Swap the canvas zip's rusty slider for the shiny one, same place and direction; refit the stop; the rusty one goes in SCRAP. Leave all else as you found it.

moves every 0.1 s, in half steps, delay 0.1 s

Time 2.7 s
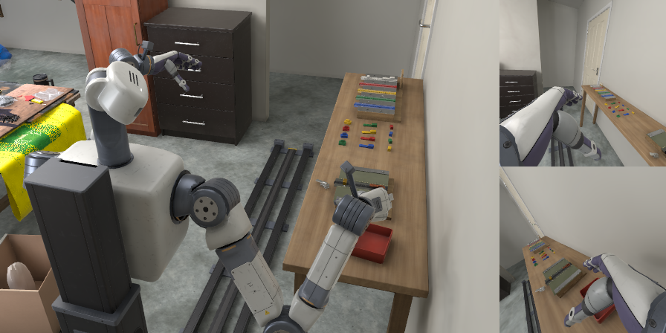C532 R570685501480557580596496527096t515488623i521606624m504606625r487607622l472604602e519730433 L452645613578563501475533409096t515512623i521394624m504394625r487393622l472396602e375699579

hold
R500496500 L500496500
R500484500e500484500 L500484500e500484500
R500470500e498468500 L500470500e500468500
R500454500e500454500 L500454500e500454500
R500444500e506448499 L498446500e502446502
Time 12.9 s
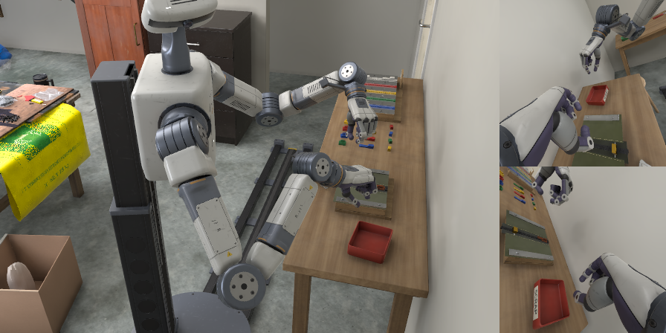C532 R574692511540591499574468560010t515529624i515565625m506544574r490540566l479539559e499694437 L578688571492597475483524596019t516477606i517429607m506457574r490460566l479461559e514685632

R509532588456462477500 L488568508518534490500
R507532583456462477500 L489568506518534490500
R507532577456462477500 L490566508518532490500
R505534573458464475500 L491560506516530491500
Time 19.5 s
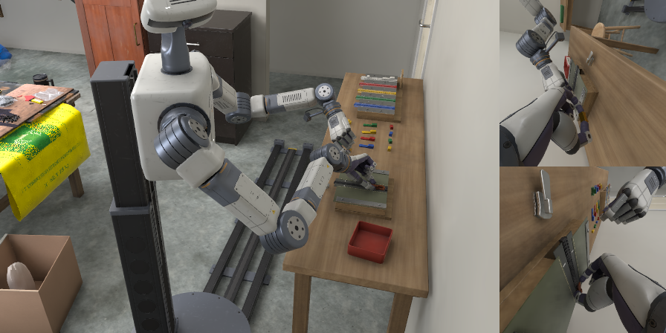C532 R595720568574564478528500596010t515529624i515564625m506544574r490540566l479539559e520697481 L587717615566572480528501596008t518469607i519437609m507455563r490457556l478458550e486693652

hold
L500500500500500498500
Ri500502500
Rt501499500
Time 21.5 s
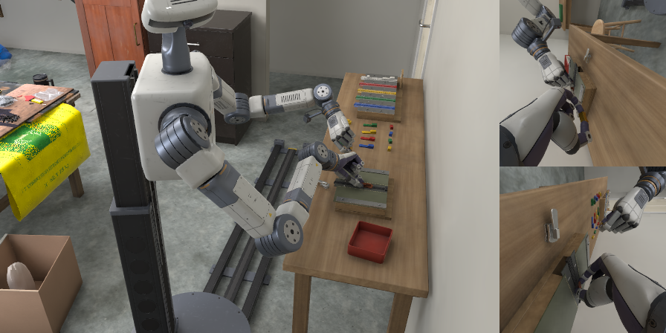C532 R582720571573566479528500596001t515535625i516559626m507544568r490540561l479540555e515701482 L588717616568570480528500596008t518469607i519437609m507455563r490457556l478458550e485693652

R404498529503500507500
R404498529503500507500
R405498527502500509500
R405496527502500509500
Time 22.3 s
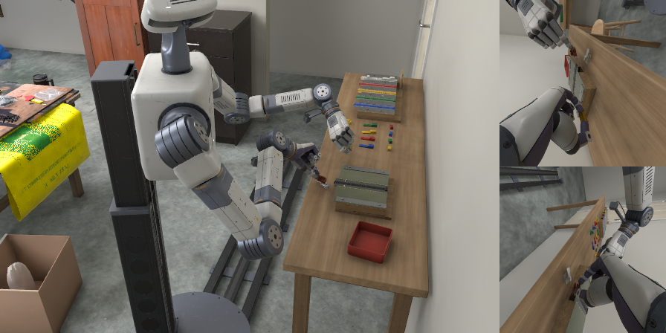C532 R551713575564575482528500596001t515535625i516559626m507544568r490540561l479540555e506708485 L588717616568570480528500596008t518469607i519437609m507455563r490457556l478458550e485693652

R531476408499510504500t501508498i501493498r500501499
R539490408498512498500t501507498i501494498m500500499l500501499e505488427
R541500410499514496500t501506498i501495498
R543504411497514495500
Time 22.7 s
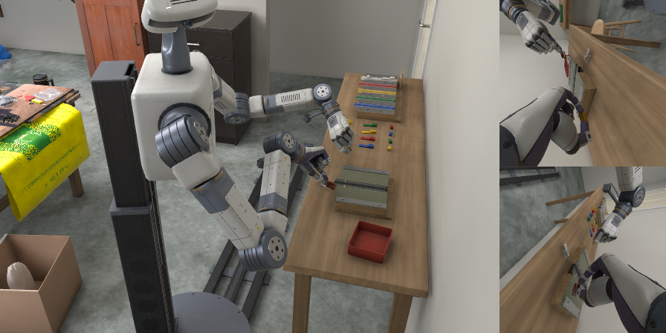C532 R559710554562575476536500593001t515535624i516559626m507544567r490541560l478541554e507706471 L588717616568570480528500596008t518469607i519437609m507455563r490457556l478458550e485693652

R541506410496514497500m500500501l501499501
R541506408496512497500
R541506410499512496500
R541508410499512496500
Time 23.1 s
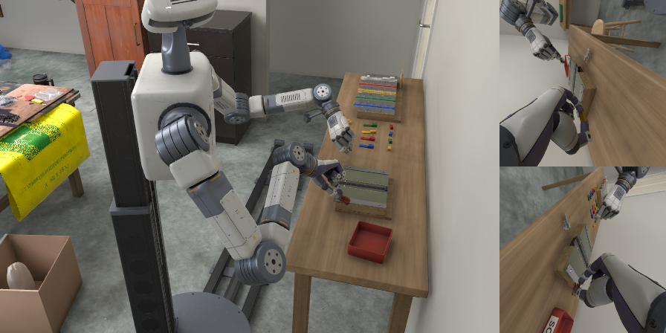C532 R567711536561573470544500590001t515536624i516559625m507544568r490541560l479540555e504703457 L588717616568570480528500596008t518469607i519437609m507455563r490457556l478458550e485693652

R541508410497512495500
R543506409497512495500
R541506410499512496500
R538506414498512498500
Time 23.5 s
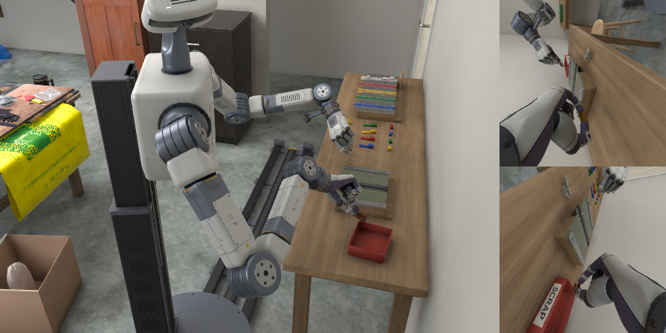C532 R575712520561571464550500586001t515536624i516559625m507544568r490541560l479540555e500699444 L588717616568570480528500596008t518469607i519437609m507455563r490457556l478458550e485693652

R535504421498512498500
R529502437498510498500
R521502459498506498500
R510502482
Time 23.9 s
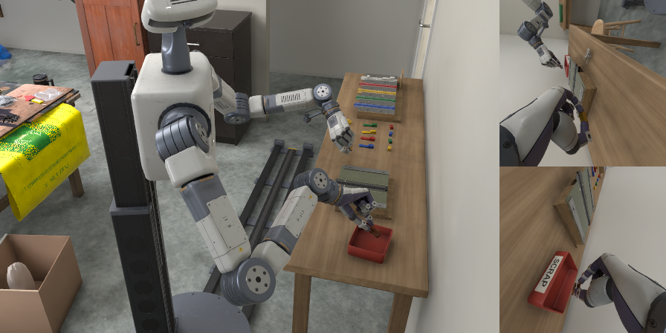C532 R581713507559570460556500583001t515536624i516559625m507544568r490541560l479540555e498695437 L588717616568570480528500596008t518469607i519437609m507455563r490457556l478458550e485693652

hold
hold
hold
R500518502502500502500
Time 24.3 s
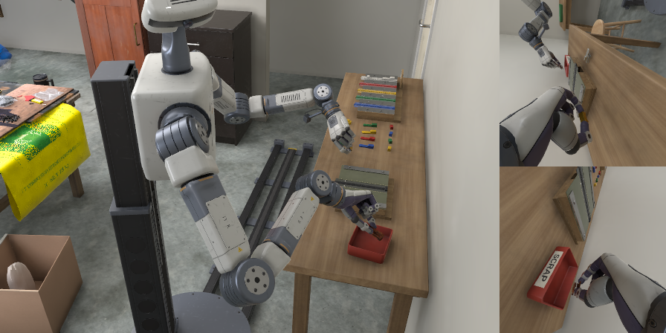C532 R581713506559570459556500583001t515536624i516559625m507544568r490541560l479540555e498695437 L588717616568570480528500596008t518469607i519437609m507455563r490457556l478458550e485693652

R501536504503500505500
R501552504505500505500
R504554503505500505500
R504546503505500505500 Lt502481489
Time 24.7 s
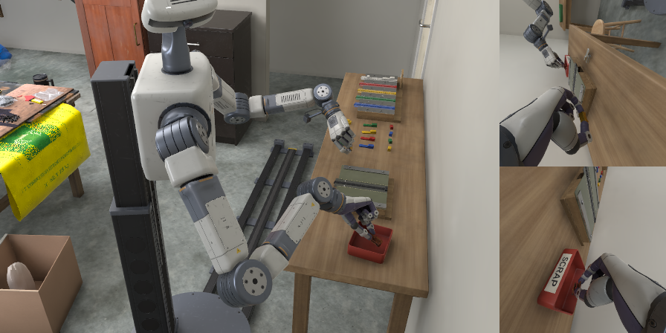C532 R581722507557573461556500583001t515536624i516559625m507544568r490541560l479540555e495697438 L588717616568570480528500596008t518469607i519437609m507455563r490457556l478458550e485693652

R502534502503500505500
R500518502
hold
hold
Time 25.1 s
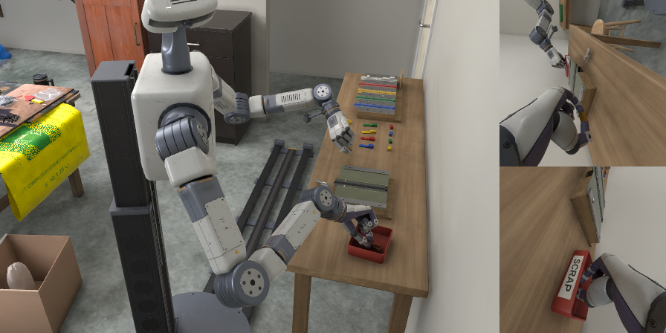C532 R581727507555574462556500583001t515536624i516559625m507544568r490541560l479540555e494698438 L588717616568570480528500596008t518470607i519438609m507455563r490457556l478458550e485693652

hold
Rt500503499i500497499
Rt500499500i500499500
Rt500498500i500502500
Rt500496500i500504500
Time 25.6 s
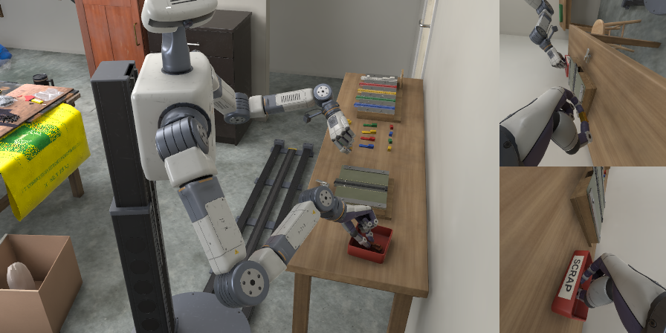C532 R581727507555574462556500583003t515534624i516560626m507544568r490541560l479540555e494698438 L588717616568570480528500596008t518470607i519438609m507455563r490457556l478458550e485693652

Rt500490500i499510500m500500502r500500502l500500501
Rt500491500i499508500r500499503l500500502
Rm500500502r500499504l500500503
Rt500499500m500500502r500499503l500500502
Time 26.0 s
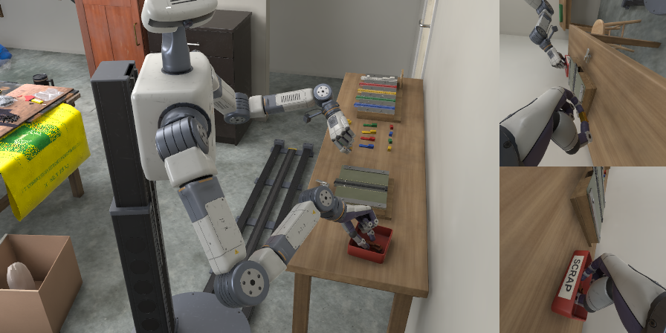C532 R581727507555574462556500583017t515525624i515569626m507544570r490540563l478540557e494698438 L588717616568570480528500596008t518470607i519438609m507455563r490457556l478458550e485693652

Rm500500502r500500502l500500502
Rm500500502r500500502
R500488500m500500502e509492494
R500468500
R497446514502500502500m499500502l501499501
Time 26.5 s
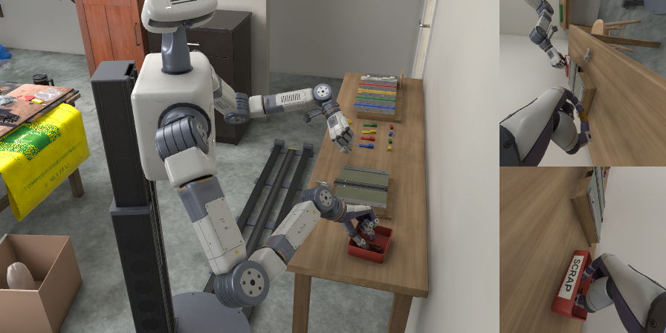C532 R581725507555574462556500583016t515525624i515569626m507544573r490540566l478540559e496697437 L588717616568570480528500596008t518470607i519438609m507455563r490457556l478458550e485693652

R491434535505500505500
R483442564506502509500m500500501
R476472589508502512500
R472496605511502515500
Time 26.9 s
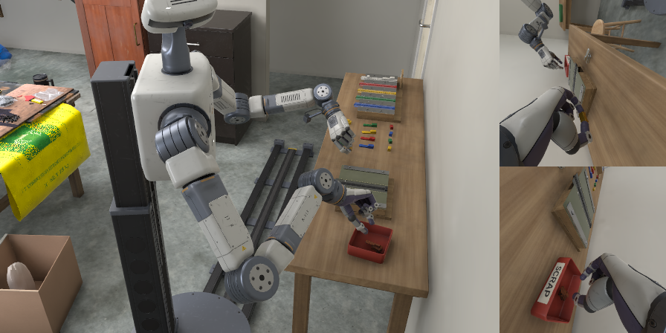C532 R578714518551579465557500582016t515525625i515569626m506544574r490540566l479539560e503698446 L588717616568570480528500596008t518470607i519438609m507455563r490457556l478458550e485693652

R470504608511502517500
R469504610511504517500
R469504610511502515500
R470504608511502515500
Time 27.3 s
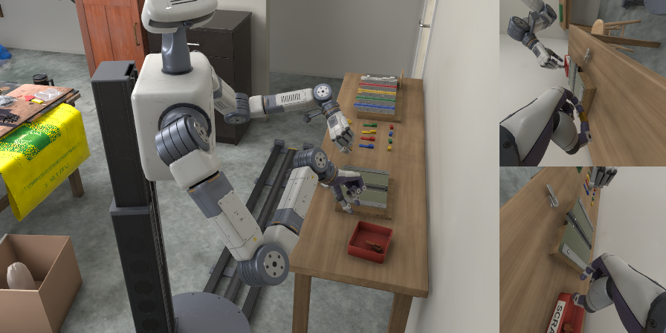C532 R572715537542585470558500581016t515525625i515569626m506544574r490540566l479539560e508704465 L588717616568570480528500596008t518470607i519438609m507455563r490457556l478458550e485693652

R470504608513502517500
R469504610513504517500
R470504608511504515500
R470504604511502515500
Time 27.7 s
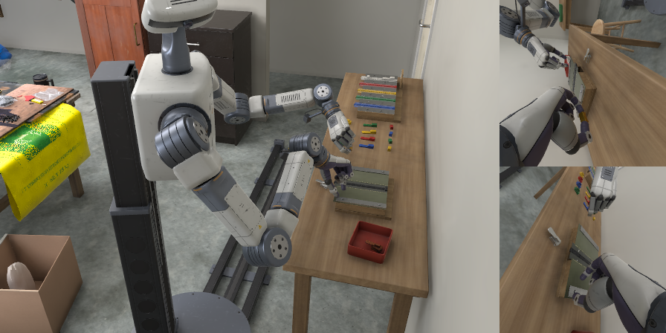C532 R566716559532592476560500580016t515525625i515569626m506544574r490540566l479539560e510706484 L588717616568570480528500596008t518470607i519438609m507455563r490457556l478458550e485693652

R470504604511502515500e506492581
R475504593512502513500e518482561
R478502577508502510500e526474540
R486502548507500507500e522480523
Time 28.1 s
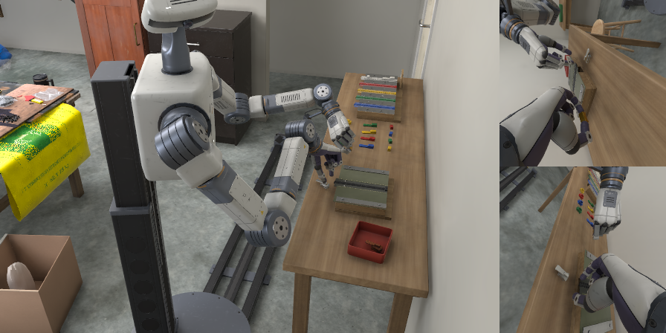C532 R560717579523596482561500579016t515525625i515569626m506544574r490540566l479539560e513703497 L588717616568570480528500596008t518470607i519438609m507455563r490457556l478458550e485693652

R493500523e510490510
hold
hold
hold
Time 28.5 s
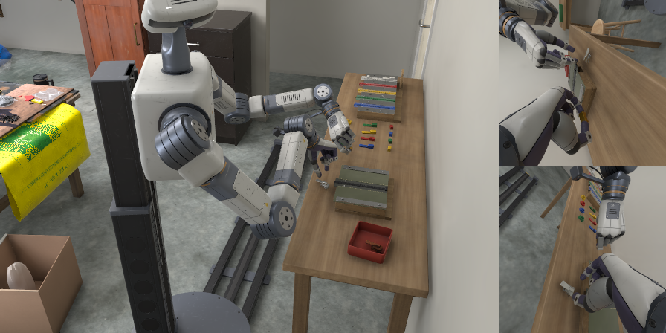C532 R558717584520597484561500579016t515525625i515569626m506544574r490540566l479539560e514701498 L588717616568570480528500596008t518470607i519438609m507455563r490457556l478458550e485693652

R502516498e507496487
R503534496e513492476
R503548496500498500500e507498475
R501550496
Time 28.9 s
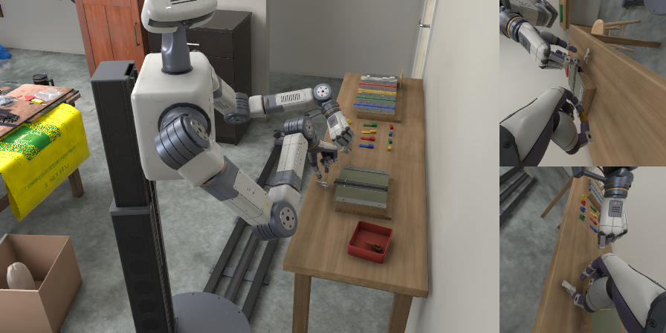C532 R558721584521597484561500579016t515525625i515569626m506544574r490540566l479539560e515700495 L588717616568570480528500596008t518470607i519438609m507455563r490457556l478458550e485693652

R498542500
R500530500
R500514500
hold
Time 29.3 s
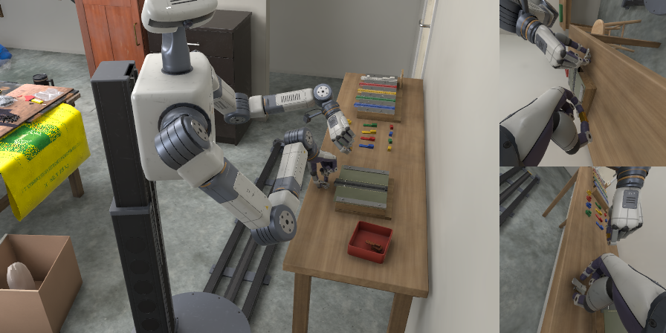C532 R558729584521597485560500580016t515525625i515569625m506544574r490540566l479539560e514702494 L588717616568570480528500596008t518470607i519438609m507455563r490457556l478458550e485693652

hold
R500504500t500499500
hold
Rt500505500i500495500
R498502500500498500500
Ri500494500
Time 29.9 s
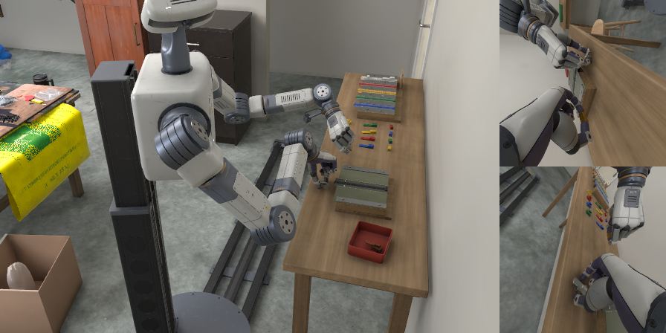C532 R558729584521597485560500580012t515528625i515567626m506544574r490540566l479539560e514702494 L588717616568570480528500596008t518470607i519438609m507455563r490457556l478458550e485693652

R500500498t500505500i500493500
Ri500493500
Rt500505500i501493500
R500502500t501504499i501494498
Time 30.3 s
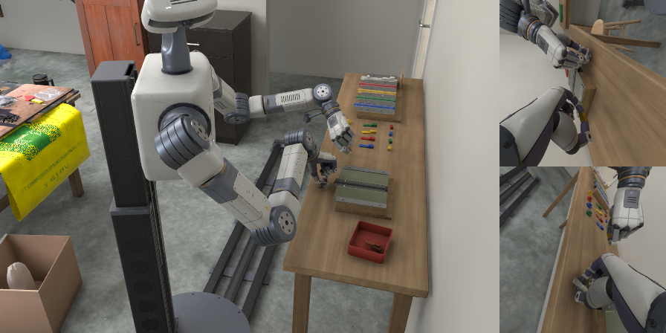C532 R558728584521597485560500580007t515531625i515563627m506544574r490540566l479539560e514702494 L588717616568570480528500596008t518470607i519438609m507455563r490457556l478458550e485693652

Rt501510497i502488496m500500497r500500498l500500498
Rt502516494i503483493r500500497
Rt502517494m500500497r500500497l501500497
Rt502518494i503483494m500500497r500500497
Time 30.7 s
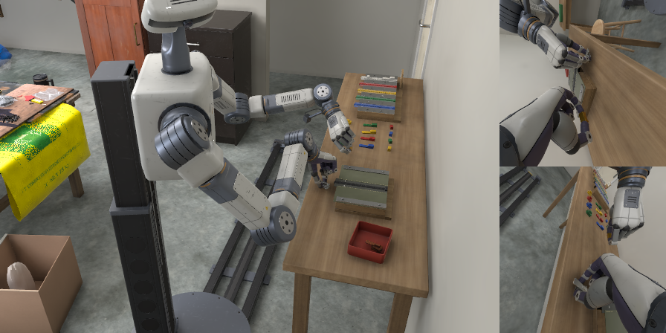C532 R558729583521597485560500580006t515532624i516560625m507544572r490540564l479539558e514702494 L588717616568570480528500596008t518470607i519438609m507455563r490457556l478458550e485693652

Rm500500497r500500497l501501497
R498492500m500500497r500500497
R498474500
R499460496500492500500m500500497r500501497l500500498
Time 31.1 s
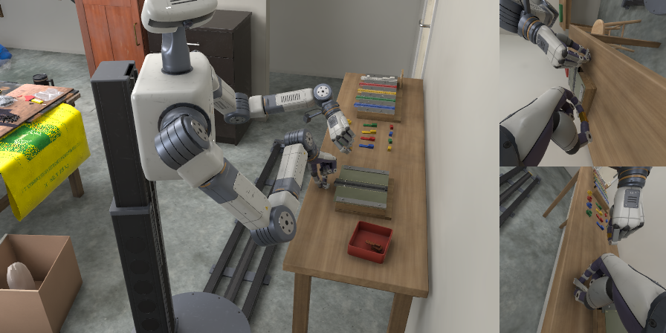C532 R558728583521597485560500580005t515532624i516560626m507544568r490540560l479540555e514702494 L588717616568570480528500596008t518470607i519438609m507455563r490457556l478458550e485693652

R497454487500478500500t501513496i502488496m500500497l500500498
R498466479500466500500t501509498i501492498m500500497r500501497l500500498
R499482477500458500500m500500497l500501499
R502498480500460500500i501491497m500501498r499501499
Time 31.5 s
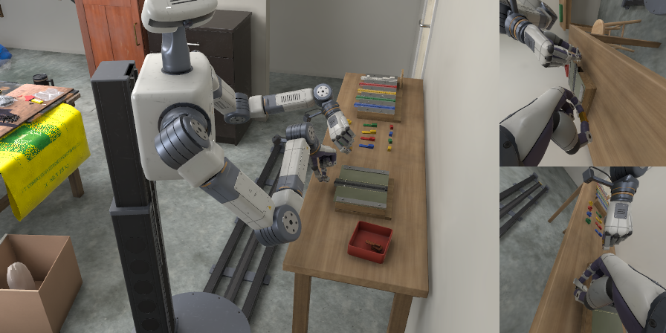C532 R558720581523597488546500589006t515532624i516561626m507544565r490541557l479540552e518699488 L588717616568570480528500596008t518470607i519438609m507455563r490457556l478458550e485693652

R508504483500468500500r499502500
R509504487500482500500l500501500
Ri501491498
R502500498500498502500m500500501
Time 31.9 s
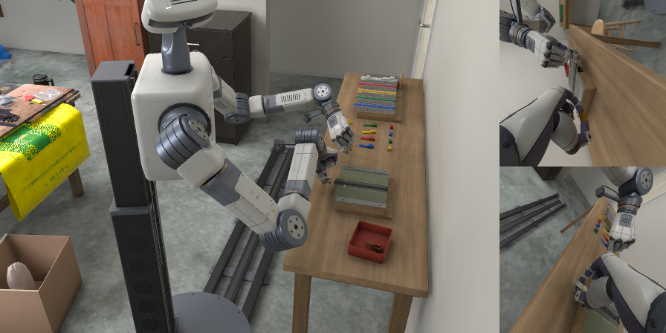C532 R559721578525596493528500596007t515531625i516561626m507545563r490543557l478541552e520697482 L588717616568570480528500596008t518470607i519438609m507455563r490457556l478458550e485693652

hold
hold
hold
R502500498
R507500497
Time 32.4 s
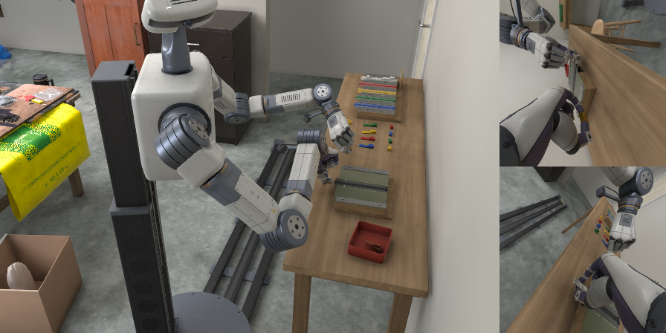C532 R559721578525597493528500596006t515532625i515561626m507545564r490543557l478542552e520697483 L588717616568570480528500596008t518470607i519438609m507455563r490457556l478458550e485693652

R511500496
R511500496
R513500497
R513502495
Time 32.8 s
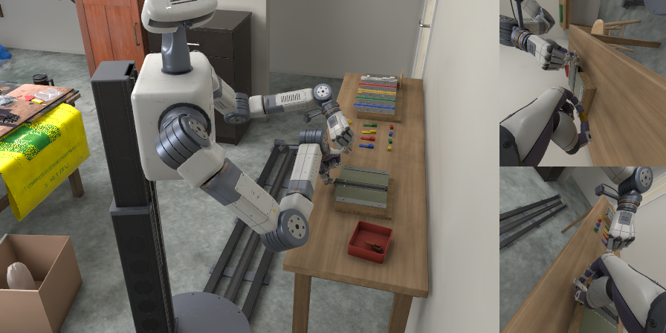C532 R561721577525597493528500596006t515532625i515561626m507545564r490543557l478542552e521696482 L588717616568570480528500596008t518470607i519438609m507455563r490457556l478458550e485693652

R515502495
R515502495
R515500495
R511500496
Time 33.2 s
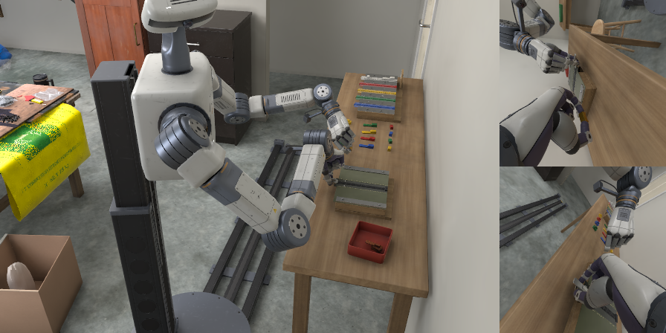C532 R564721576524597493528500596006t515532625i515561626m507545564r490543557l478542552e521696482 L588717616568570480528500596008t518470607i519438609m507455563r490457556l478458550e485693652

hold
hold
hold
Rt501504499i501495499
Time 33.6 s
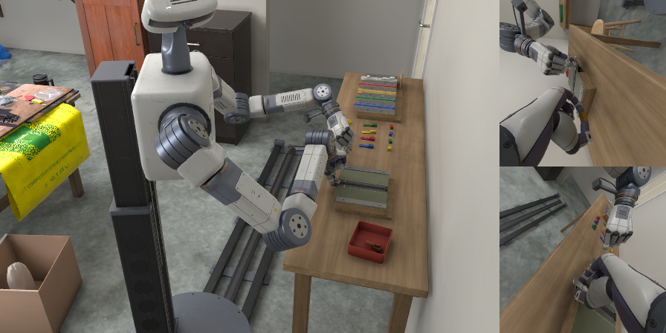C532 R565721576525597493528500596006t515532625i515561626m507545564r490543557l478542552e522695482 L588717616568570480528500596008t518470607i519438609m507455563r490457556l478458550e485693652

Rt501500500i500499500
Rt500498500i500502500
Rt500496500i500504500
Rt499494500i499507499m500500502r500500502l500500502
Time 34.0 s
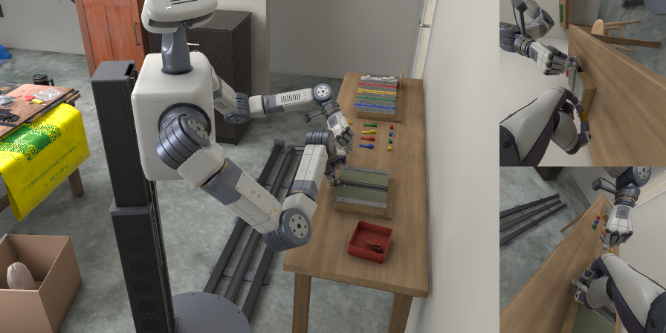C532 R565721576525597493528500596010t515529625i515564626m507545564r490543557l478542552e522696482 L588717616568570480528500596008t518470607i519438609m507455563r490457556l478458550e485693652

Rt500496500i500505499m500499505r500498504l500498504
Rt500499499i500502499m500500504r500500504l500499503
Rt500501500m499499506r500499505l501498503
R498494502i500499500m499499505r500499505l501499503
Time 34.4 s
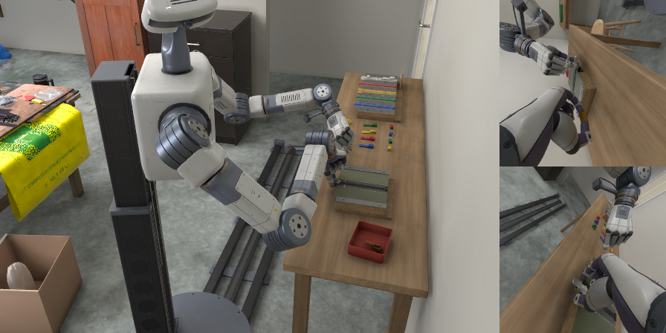C532 R565721576525597493528500596015t515526624i515568625m507544569r490542561l478540555e522696482 L588717616568570480528500596008t518470607i519438609m507455563r490457556l478458550e485693652

R491484502l501499503
R486478499m500500502
R482480490l500500501
R483488482l500500501
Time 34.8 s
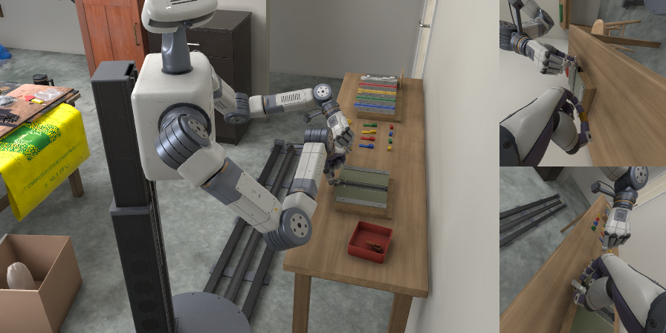C532 R563718576525597493528500596014t515527625i515568625m506543573r490541566l479539559e522695481 L588717616568570480528500596008t518470607i519438609m507455563r490457556l478458550e485693652

R486498479m500500501 L500500500
R491502484
hold
hold
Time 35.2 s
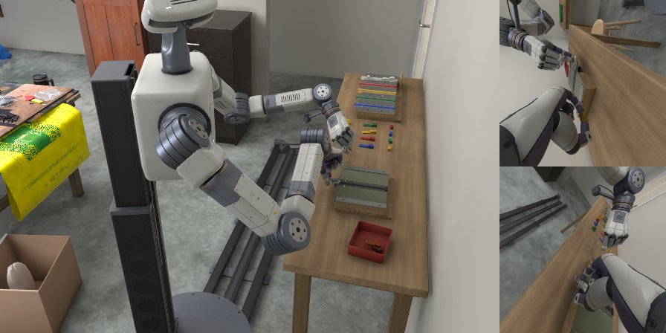C532 R561717572525597493528500596014t515527625i515568625m506543574r490540566l478539559e521696478 L588717616568570480528500596008t518470607i519438609m507455563r490457556l478458550e485693652

R500502500
hold
hold
hold
R513500497
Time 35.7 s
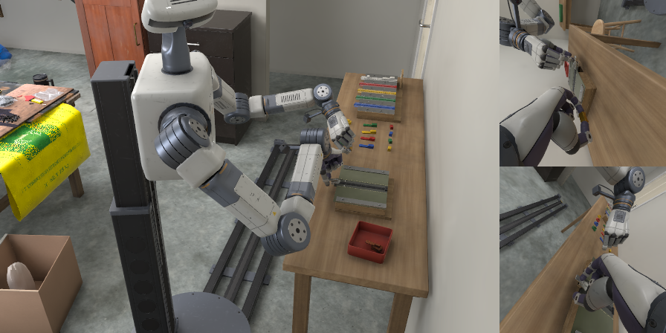C532 R561717572525597493528500596014t515527625i515568625m506543574r490540566l478539559e521696478 L588717616568570480528500596008t518470607i519438609m507455563r490457556l478458550e485693652

R528502492500500498500
R550502486499500496500
R563502480498500491500
R574504477495500485500
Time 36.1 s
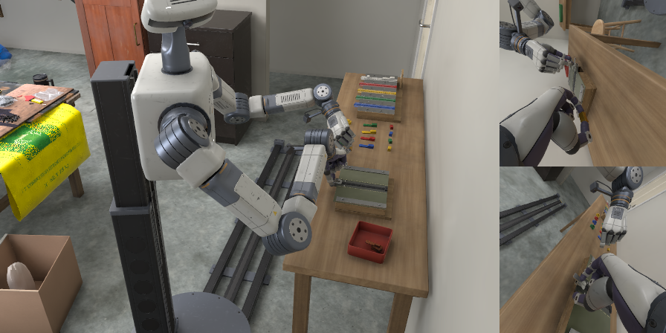C532 R569717570528596492528500596014t515527625i515567625m506543574r490540566l478539559e523694477 L588717616568570480528500596008t518470607i519438609m507455563r490457556l478458550e485693652

R574504477492500478500i499499500
R576504477491500474500
R574504478492500472500
R572504478491500474500
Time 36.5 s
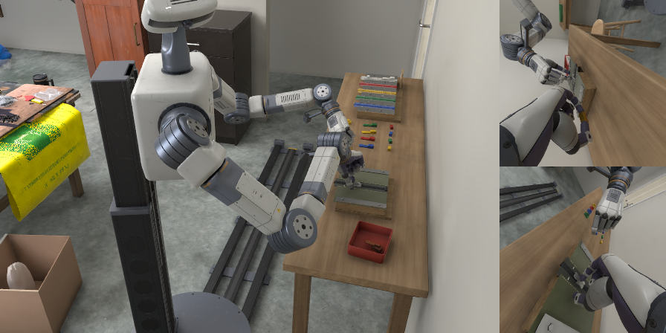C532 R585717565543590488527500596014t515526625i515567625m506543574r490540566l478539559e525691475 L588717616568570480528500596008t518470607i519438609m507455563r490457556l478458550e485693652

R563504480493500476500
R550504484496500481500
R537502489497500487500
R520502494497500493500
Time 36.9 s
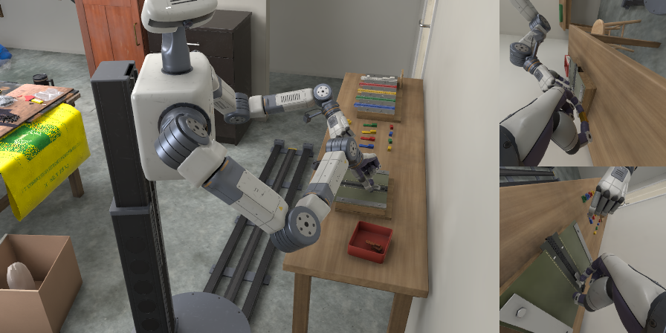C532 R595718562554583485527500596014t515526625i515567625m506543574r490540566l478539559e526689475 L588717616568570480528500596008t518470607i519438609m507455563r490457556l478458550e485693652

hold
hold
R487480491499502496500i500501500 L496498481502500509500
R471460480498500491500 L492496462506500520500
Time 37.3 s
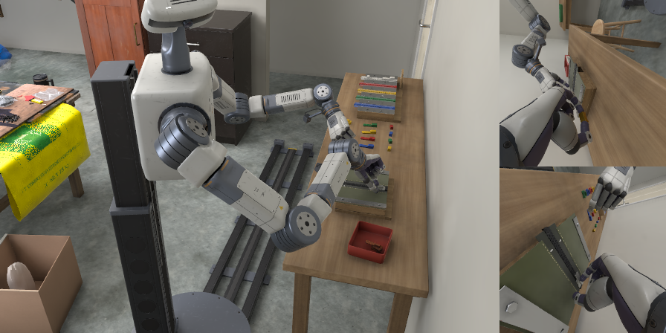C532 R596718562555582484527500596014t515526625i515567625m506543574r490540566l478539559e526689474 L588717616568571480528500596008t518470607i519438609m507455563r490457556l478458550e486693652

R454446458495500483500 L487494442508500528500
R442448437494500478500 L485492432510500533500
R436454425493500476500 L485494425511500535500
R440460424493500476500e466498417 L485494425511502537500
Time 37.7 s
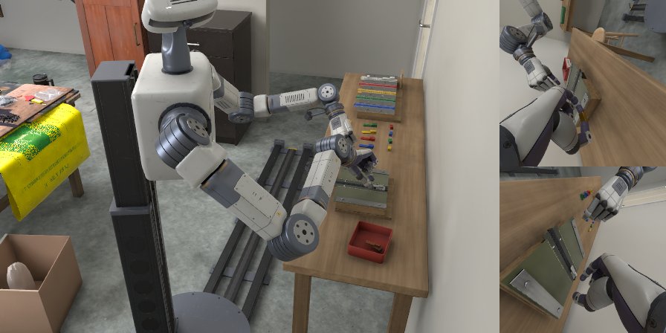C532 R587707552565574482528499596014t515526625i515568625m506543574r490540566l478539559e522690462 L585717605553584484528500596008t518470607i519438609m507455563r490457556l478458550e493691649

R450470435494500480500 L485494425511502537500
R463478452495500487500 L485494425511500537500
R479490475497500493500 L485496425511500535500
R492496490 L484496427511500535500t501481490i504522483
